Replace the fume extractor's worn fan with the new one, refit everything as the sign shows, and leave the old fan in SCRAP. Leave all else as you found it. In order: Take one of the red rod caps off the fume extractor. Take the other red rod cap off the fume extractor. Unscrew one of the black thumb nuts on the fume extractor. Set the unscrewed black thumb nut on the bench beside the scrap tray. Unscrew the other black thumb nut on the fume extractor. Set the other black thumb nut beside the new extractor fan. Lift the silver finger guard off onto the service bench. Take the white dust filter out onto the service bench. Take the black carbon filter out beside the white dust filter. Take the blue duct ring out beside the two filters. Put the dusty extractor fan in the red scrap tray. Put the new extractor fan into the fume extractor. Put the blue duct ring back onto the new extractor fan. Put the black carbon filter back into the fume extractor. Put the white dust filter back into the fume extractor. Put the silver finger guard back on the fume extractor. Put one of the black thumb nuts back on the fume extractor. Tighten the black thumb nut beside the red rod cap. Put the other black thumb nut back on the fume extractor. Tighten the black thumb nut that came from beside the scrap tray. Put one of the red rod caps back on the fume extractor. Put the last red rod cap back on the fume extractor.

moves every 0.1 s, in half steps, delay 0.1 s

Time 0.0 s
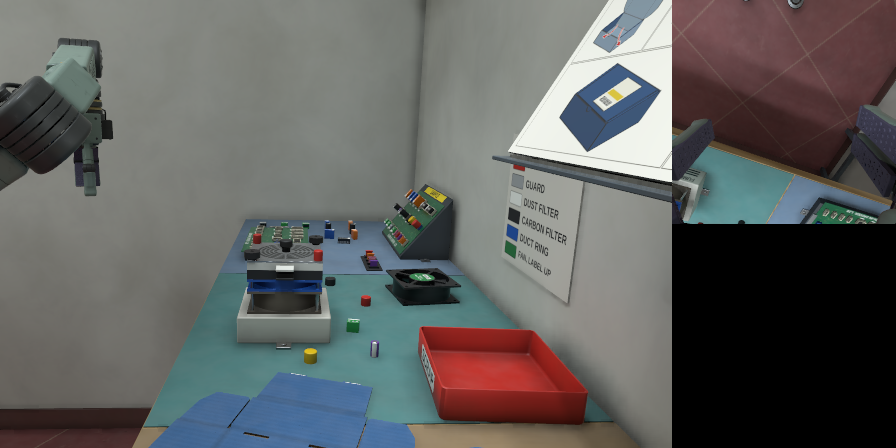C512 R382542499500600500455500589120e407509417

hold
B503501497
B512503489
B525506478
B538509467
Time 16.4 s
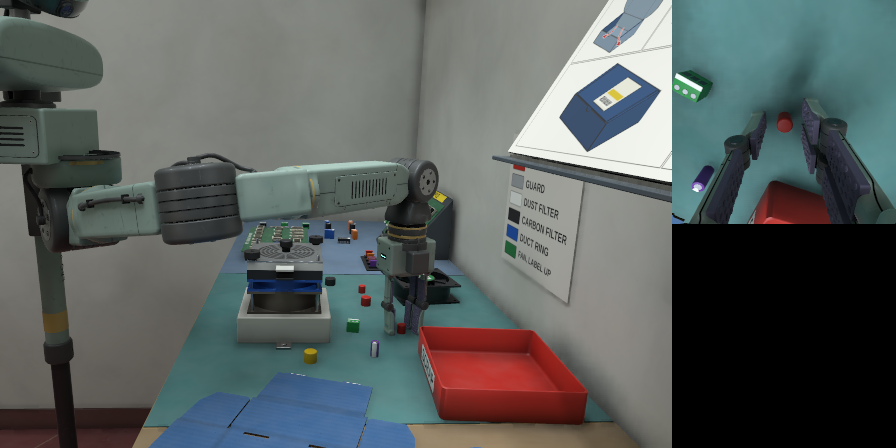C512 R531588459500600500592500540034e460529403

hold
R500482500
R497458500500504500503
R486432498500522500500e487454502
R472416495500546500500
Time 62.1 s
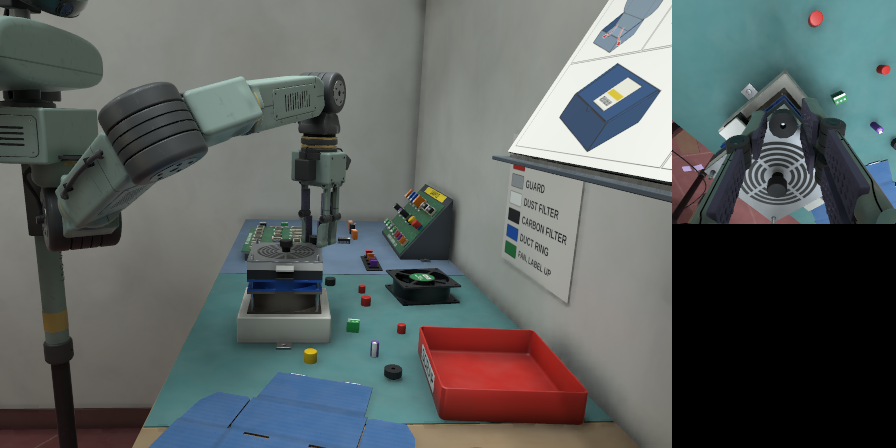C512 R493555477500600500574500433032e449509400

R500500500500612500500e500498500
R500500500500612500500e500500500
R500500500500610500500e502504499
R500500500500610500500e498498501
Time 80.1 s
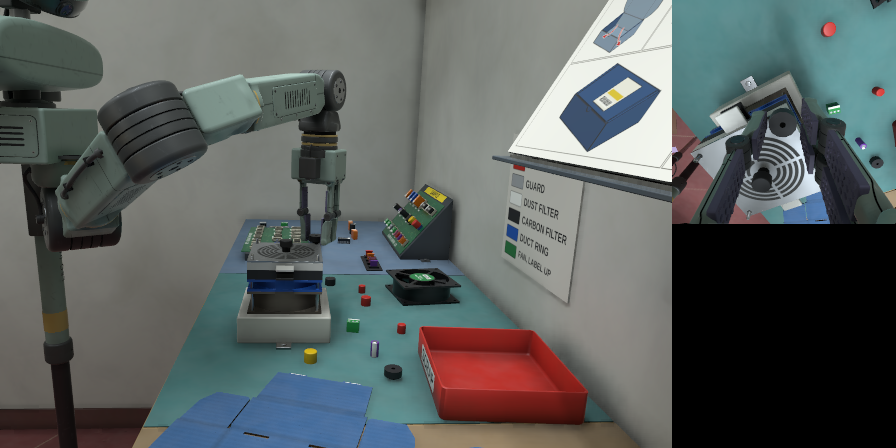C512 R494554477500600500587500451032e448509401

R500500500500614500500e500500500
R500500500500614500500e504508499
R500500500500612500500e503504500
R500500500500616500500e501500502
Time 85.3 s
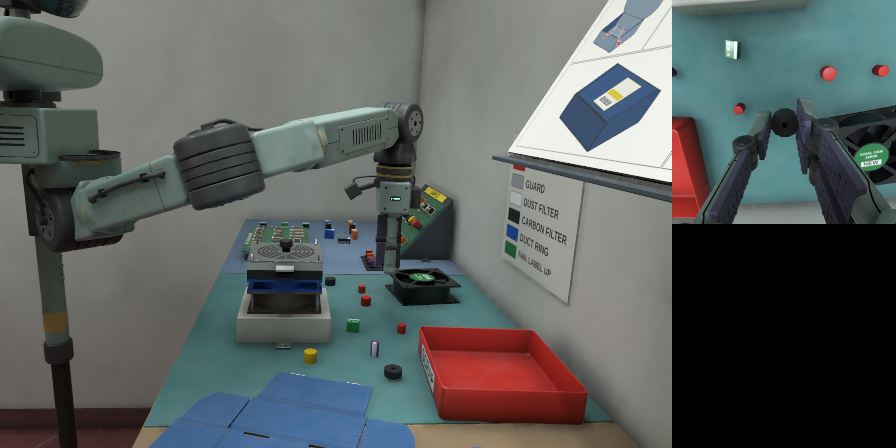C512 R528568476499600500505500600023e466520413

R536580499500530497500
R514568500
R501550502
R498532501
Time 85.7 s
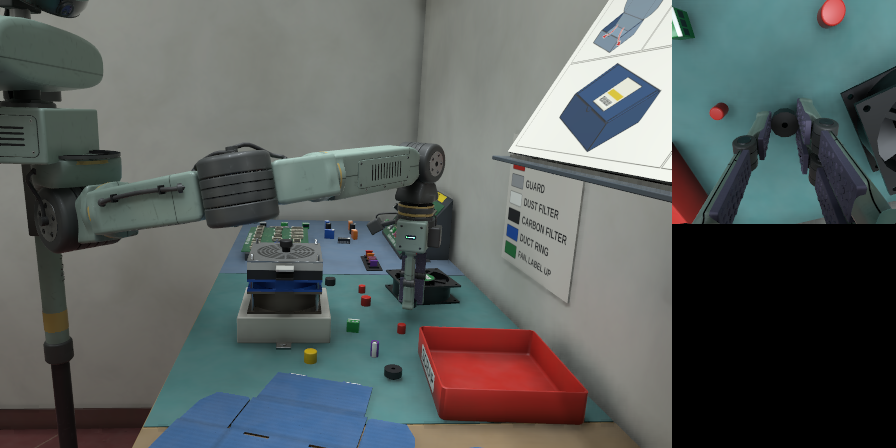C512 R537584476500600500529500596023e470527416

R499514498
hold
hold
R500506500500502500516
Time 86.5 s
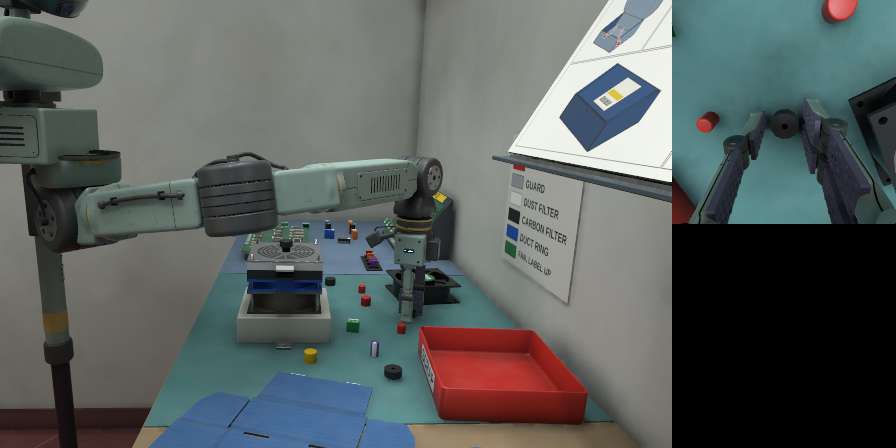C512 R537588476501600500530500596039e470529415

hold
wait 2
R500480500
R497456500500500500503
R488428496500508500500
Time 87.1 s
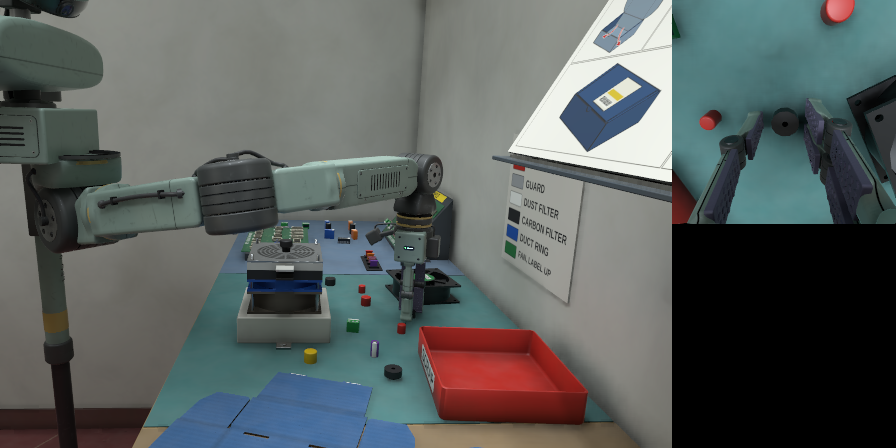C512 R537586476500600500529500596040e470529415

R473412493501516502500
R452412488500530500500
R432418484498542501500
R421420482498548501500
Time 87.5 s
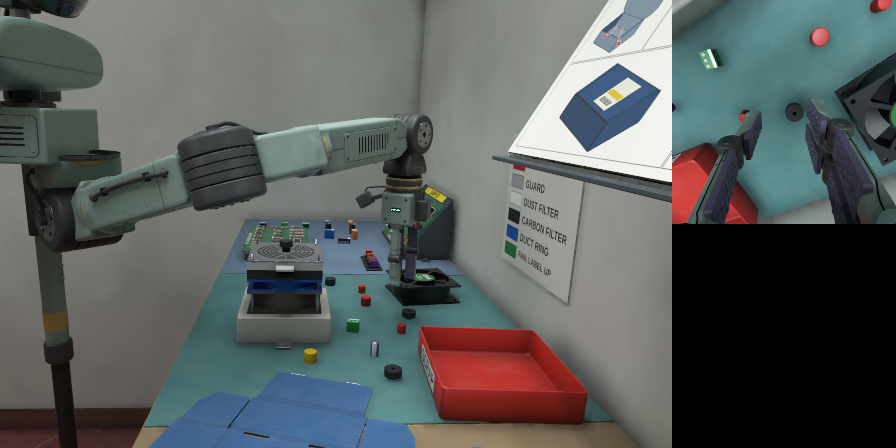C512 R529568474501600500544500590043e465520413

R418422482501550502500
R417428480501552502500e444458466
R412434479501556502500e444472463
R403446478500560503500e439476460
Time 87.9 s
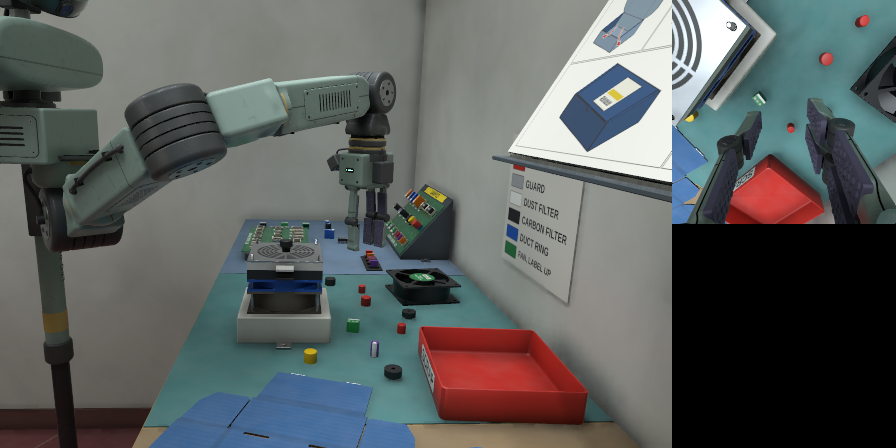C512 R512553470501600500573499568043e454509405

R398460477500564503500e441490456
R398468477501564502500e435490458
R405474477501562502500
R424480483500550503500
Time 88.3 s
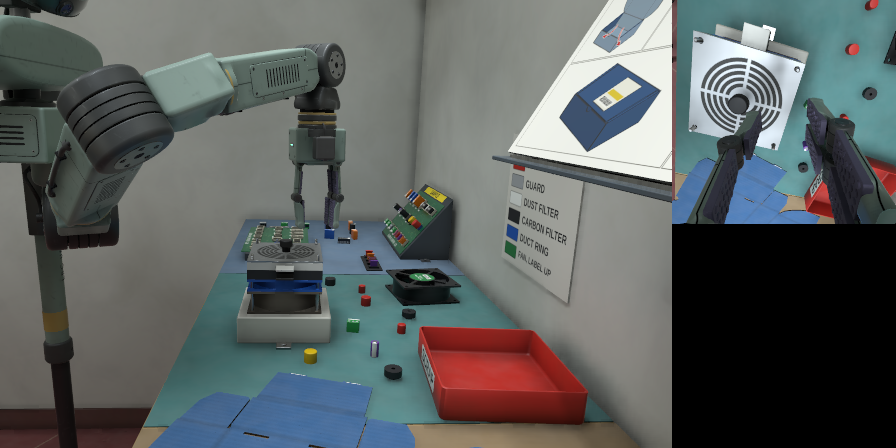C512 R491544465501600500596499529043e440506396

R445486488500534503500e461494483
R474494494502518503500e487508489
R493498497
hold
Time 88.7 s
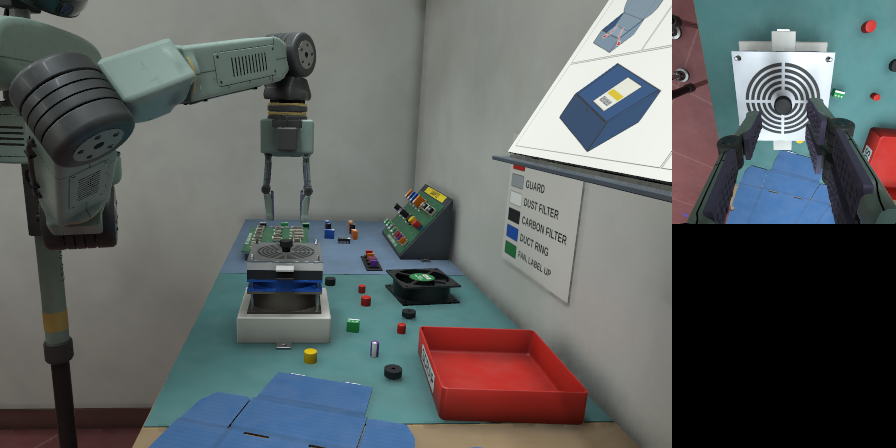C512 R481541463501600500600499507043e430503392

R498500501
R500504500
R500516500
R498530501
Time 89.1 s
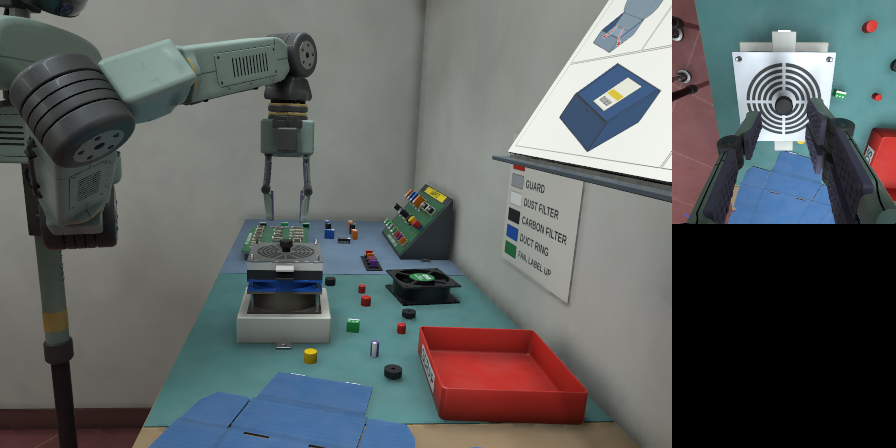C512 R481542463500600500600500507043e431504392

R497544500
R499550498
R500542500
R500528500
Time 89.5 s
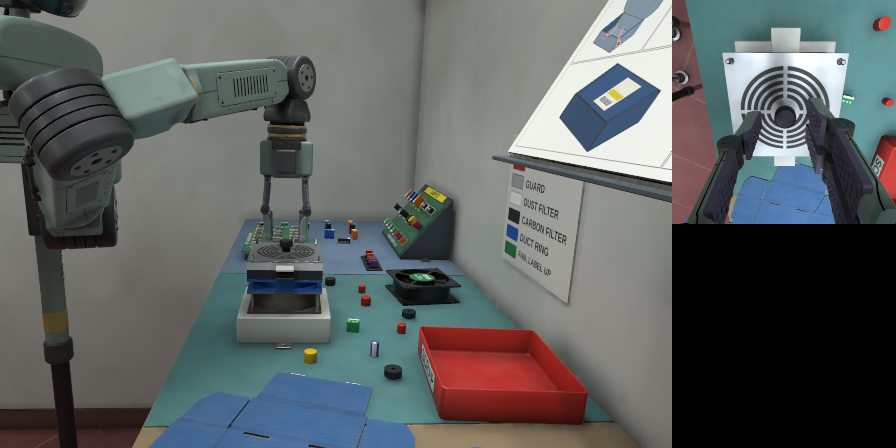C512 R481551463500600500600500507043e431507390

R500514500
R500504500
hold
R500500500499500498467
hold
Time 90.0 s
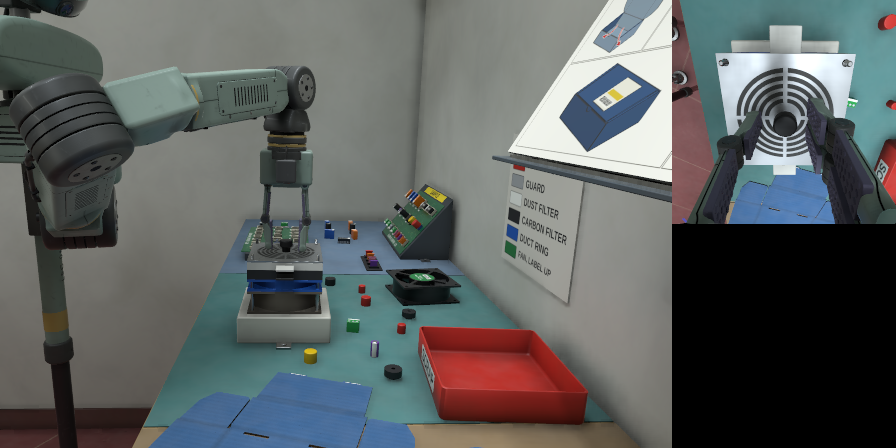C512 R481554463500600501600500507043e431509389

hold
hold
hold
hold
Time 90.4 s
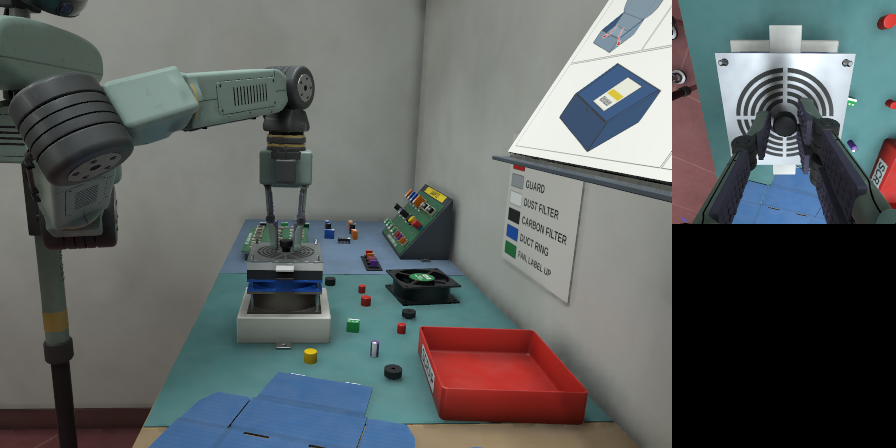C512 R481554463501600500600499507021e431508389

hold
hold
hold
hold
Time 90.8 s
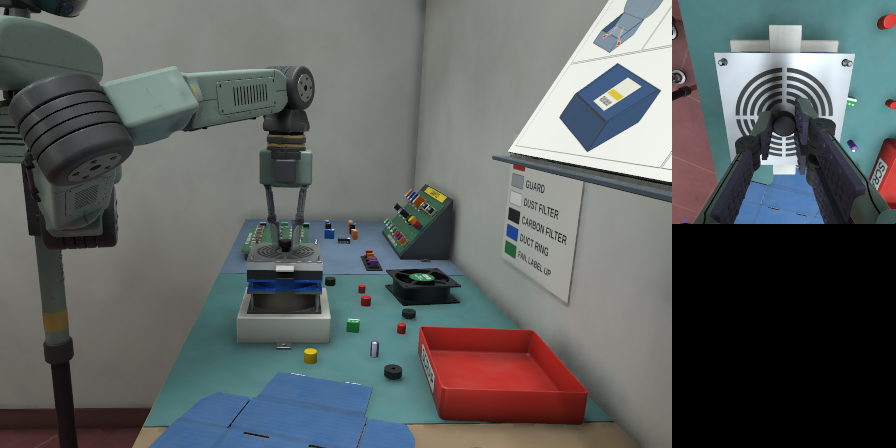C512 R481554463501600500600499507020e431508389

R500484500
R500468500
R500454503
R499448513
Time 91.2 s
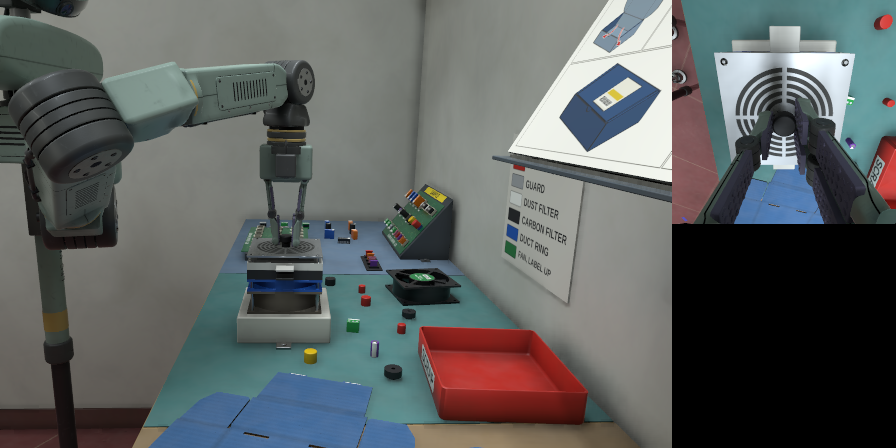C512 R481551463501600500600499507020e431507390

R494462546e535484529
R489482584e565492542
R488502604e584500556
R487508610e584502563
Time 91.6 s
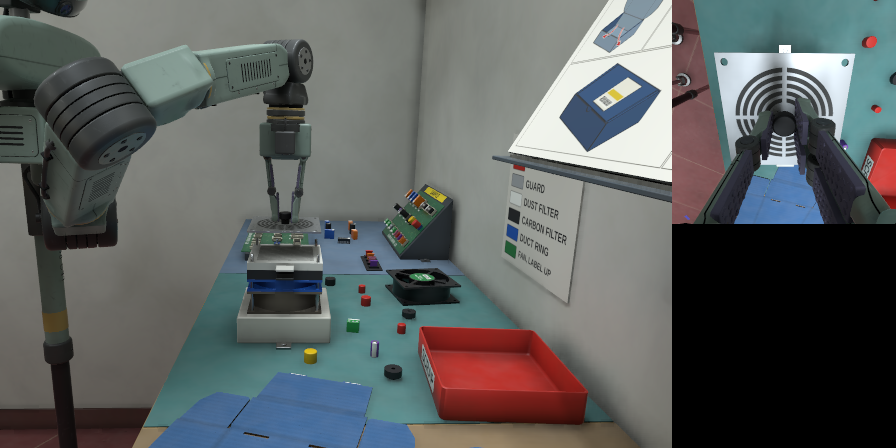C512 R480543473501600500600499507020e438504396

R486512608e584508570
R486518608e582510577
R488538594e568514567
R490562579e567538556
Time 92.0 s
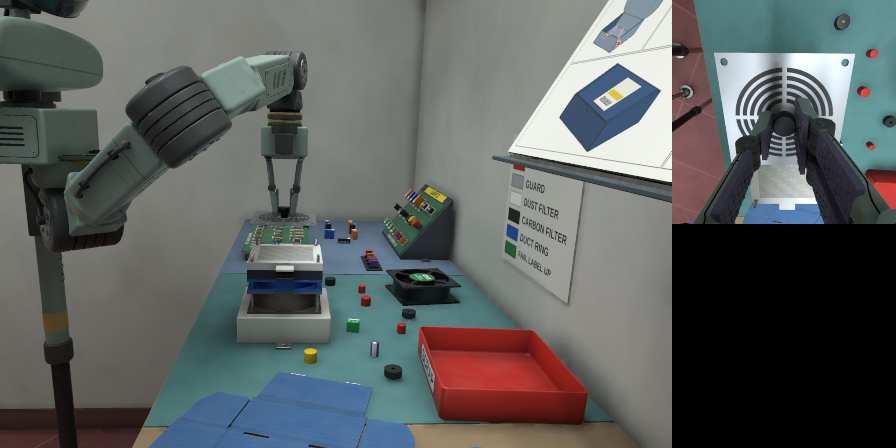C512 R477546496500600499600500507020e456505411

R493586556e556554537
R497604534
R498610521
R498606514
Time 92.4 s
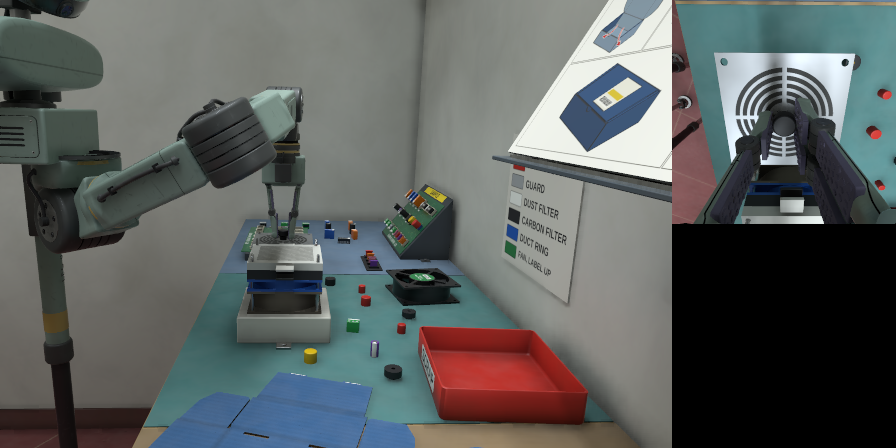C512 R475563508500600499600500507020e467513420

R499594508
R500576503
R499550498
R499530498
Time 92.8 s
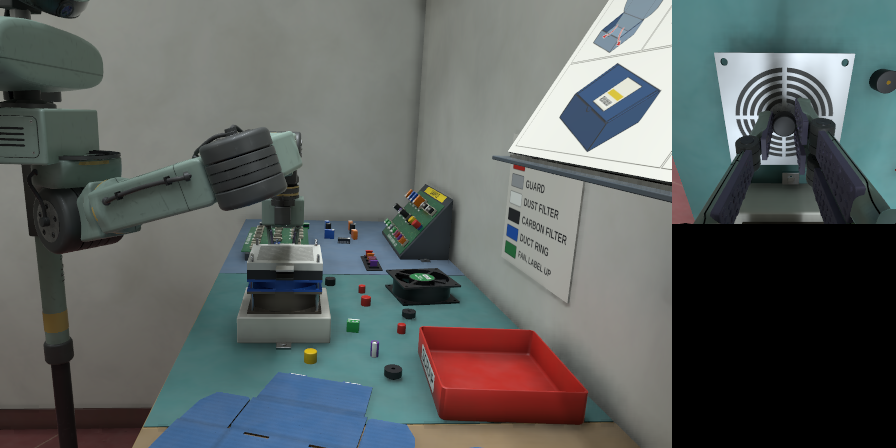C512 R475583511500600500600500507020e471521421

R502512499
hold
R500500500
hold
R500502500501500502522
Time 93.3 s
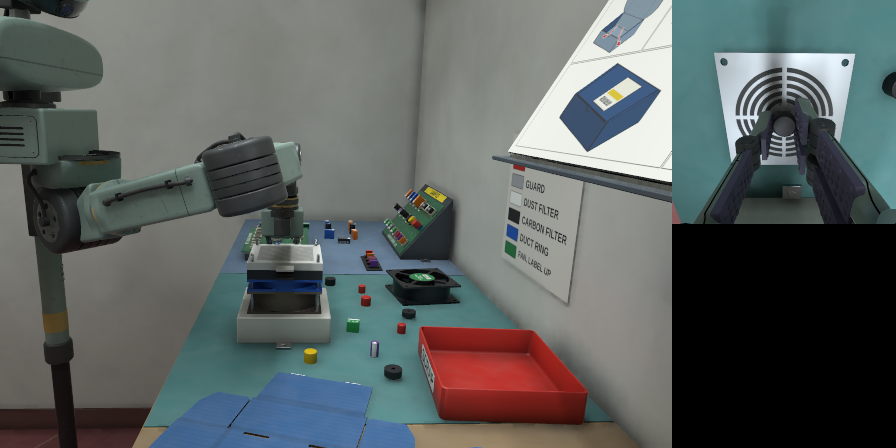C512 R475587511501600500600499507020e471523420

hold
hold
hold
hold
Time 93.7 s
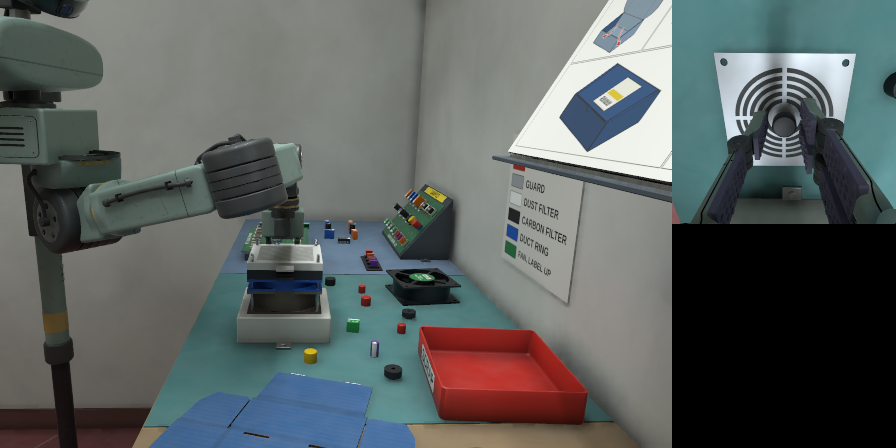C512 R475587511500600500600500507034e471523420

hold
hold
hold
R500480500499500506500
R499456496498500511540
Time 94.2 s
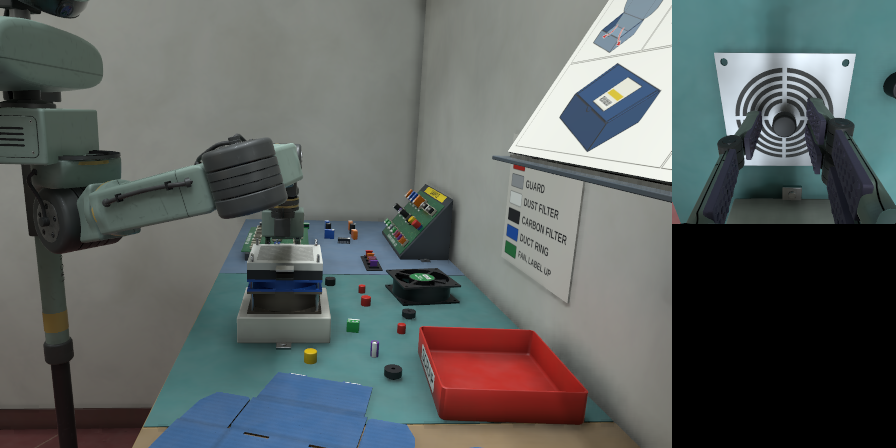C512 R475587510499600500600501507042e471523420

R503428483498500511540
R504410468499500508540
R507404451500500503540
R509404440500500497540
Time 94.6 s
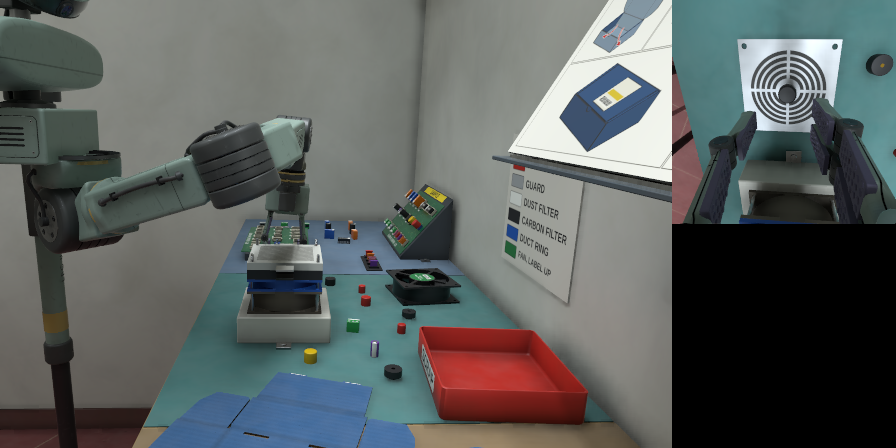C512 R476570506493600500599507507056e469519418

R510408431499500496540
R511416426499500496540
R515438411498498501540
R516464398499498506533
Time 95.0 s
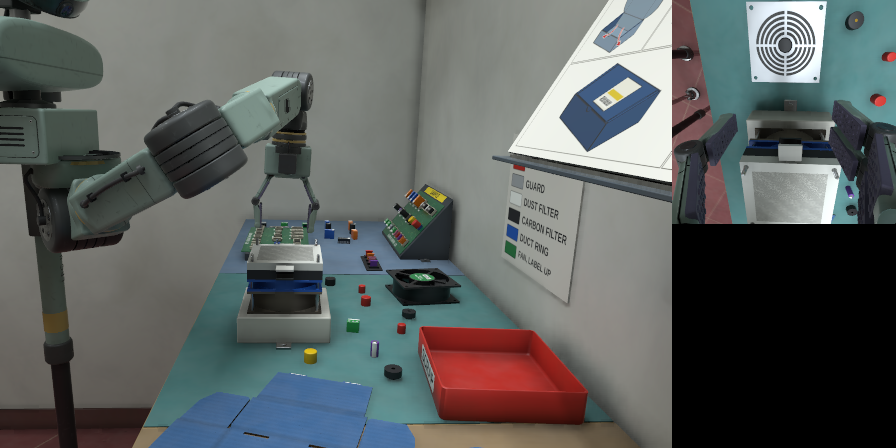C512 R478552491496600500600504507091e459514408

R518486391497500507500e433500437
R517496392497500507500e429496442
R511498416497500507500e441488461
R509500440e453484475
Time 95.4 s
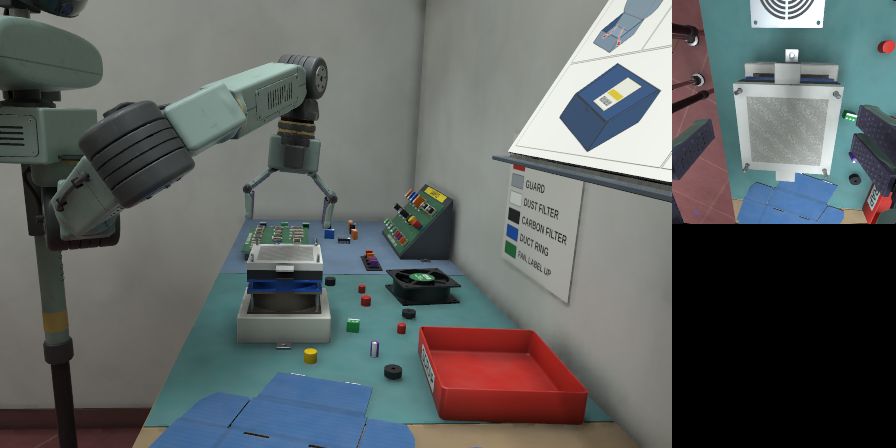C512 R481549469491600500599509508120e446515395

R505500469e471480491
hold
hold
hold
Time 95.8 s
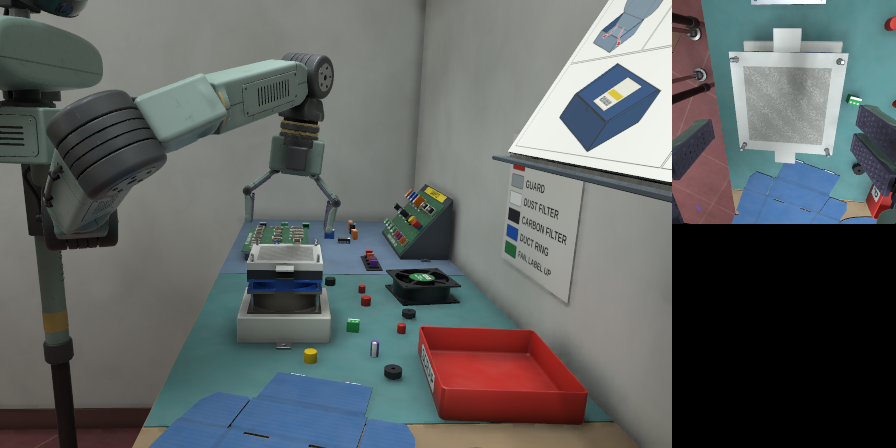C512 R482549463490599499599510508120e439512392

R500514500
R503530500500502500500
R503542500
R501544502
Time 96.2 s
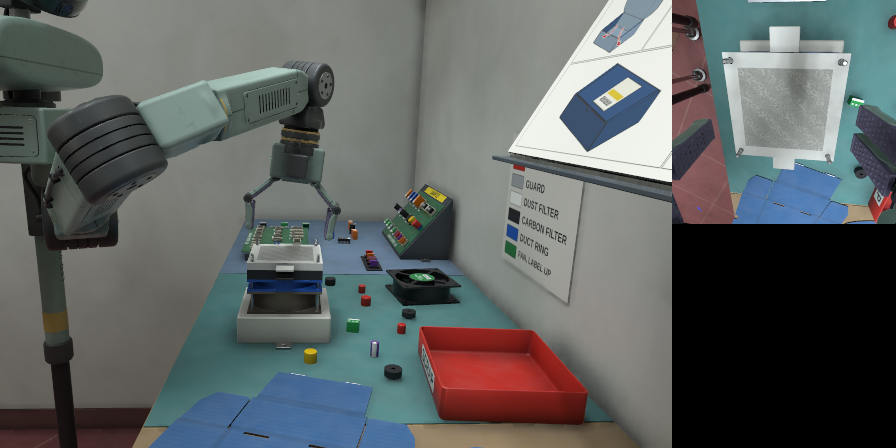C512 R482553463490599499599510507120e439514391

R500540500
R499532498
R497518500
R494506499
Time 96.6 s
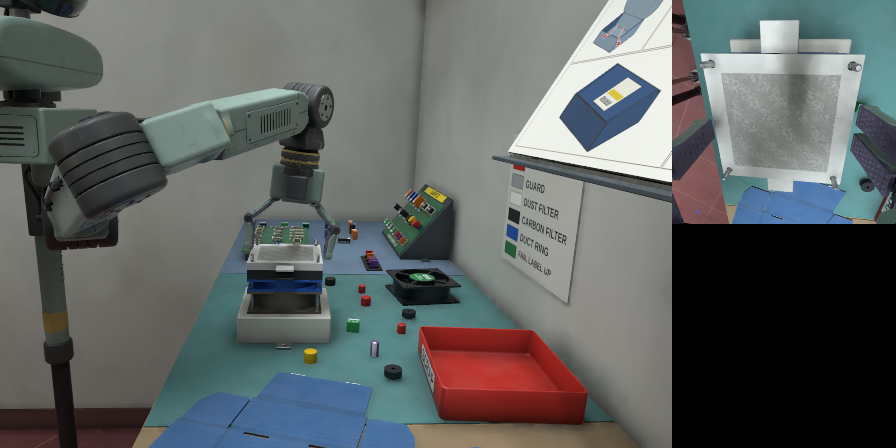C512 R482560463490599499599510507120e440518390

R490500500
R487500499
R490502500499500496500
R490504500501500492500
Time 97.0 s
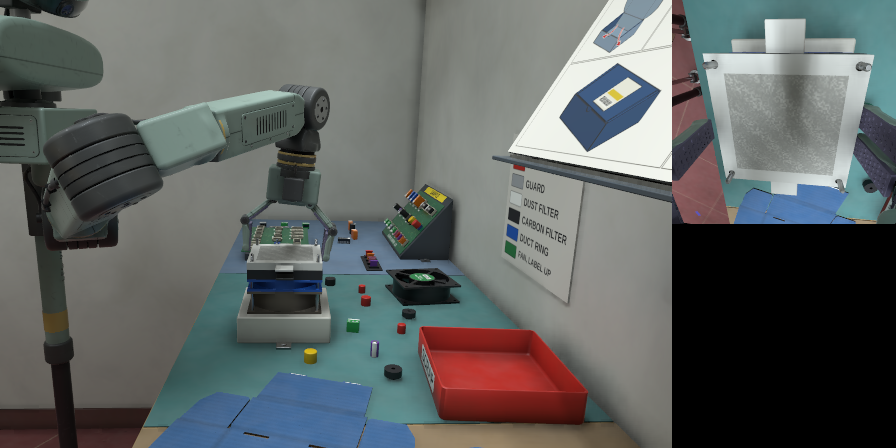C512 R481561463491600499599509506120e439518389

R490506500501500487500
R490506500501500487500
R490504500
R493500500500498497490
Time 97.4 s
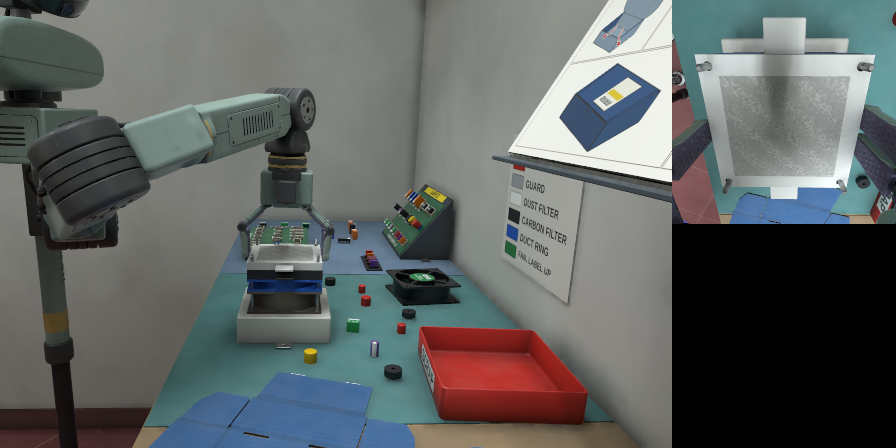C512 R481562463500600500600500506120e436519387

R496500501
R501500502
R503500500500500503500
hold
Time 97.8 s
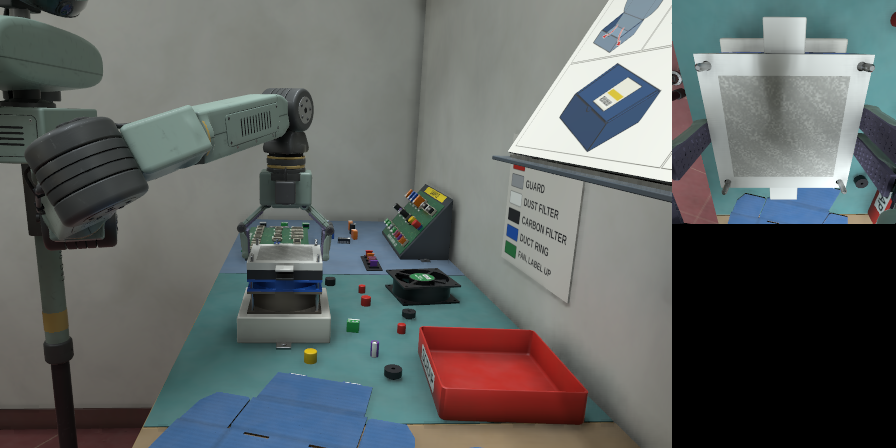C512 R481562463501600500600499507120e436519387

hold
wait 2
R500490500
R500480500
R501472502
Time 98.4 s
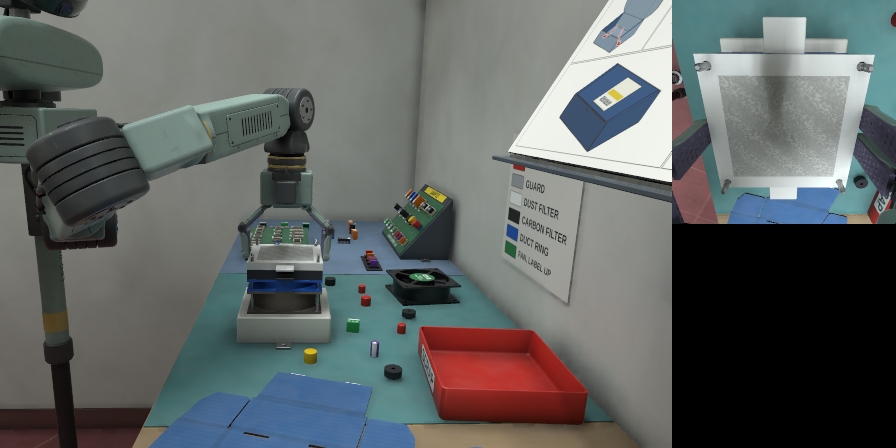C512 R481562463500600500600500507119e436519387

R500470500
R500464500
R500464500
R501462502
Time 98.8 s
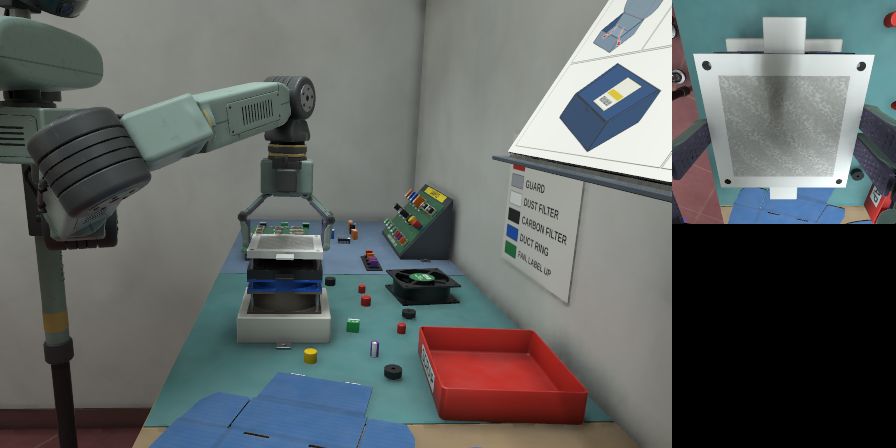C512 R481557463499600499600501507119e436516388

R500468500
hold
R500500500
hold
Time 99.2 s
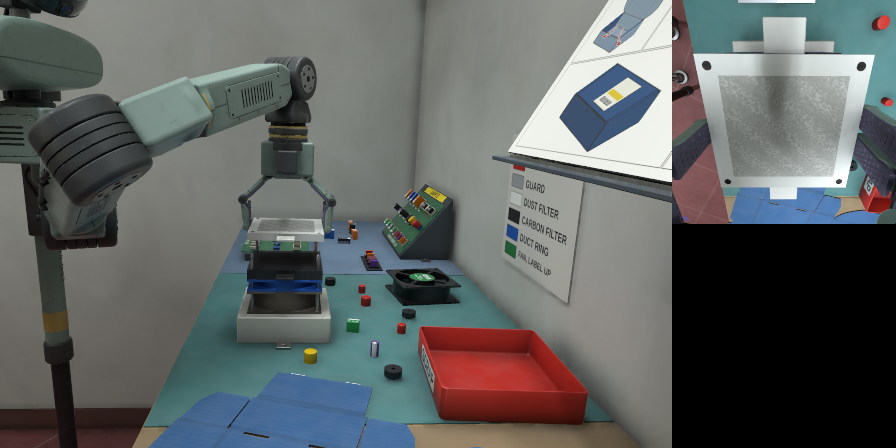C512 R481550463500600500600500507119e436514389

hold
R490500483500520500500
R482500464500542500500
R474498450500560500500
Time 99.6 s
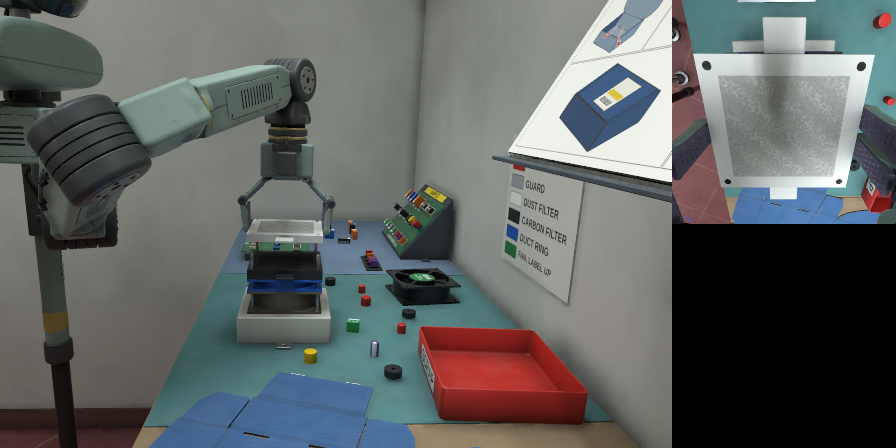C512 R481551462500600500600500502119e434513388

R471500445500568500500
R468500442500574500500
R467500443500572500500
R467500440500574500500e428506482
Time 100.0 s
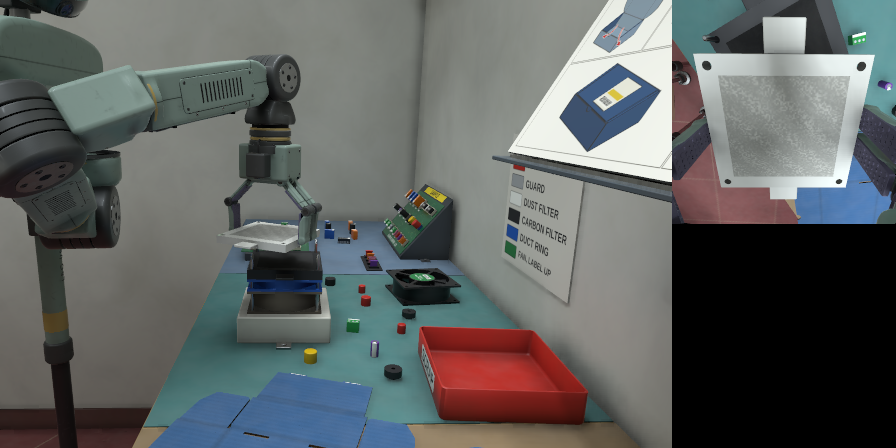C512 R475551451500600500590500455119e418510383

R467500440500572500500e431514483
R469500439498574501500
R468502442498572501500
R468508442498570501500
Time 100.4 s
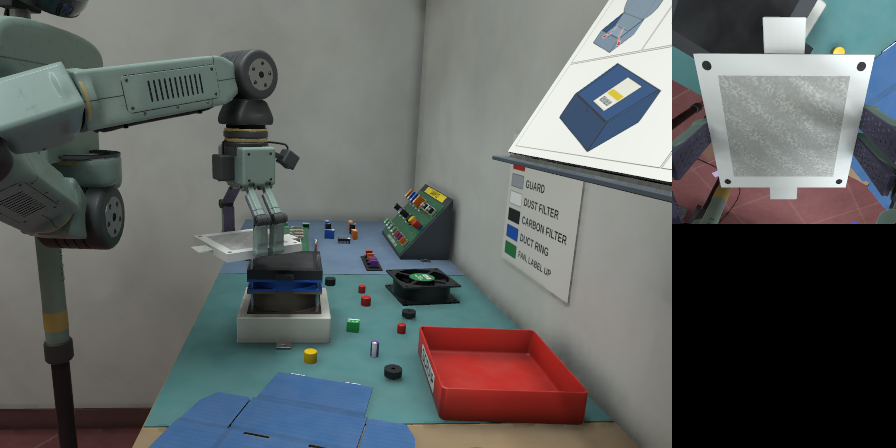C512 R468551438501600500553500415119e401511380

R471522445500566500500e431508500
R479556461500548500500e454530491
R490590483500522500500
R498610494498508501500
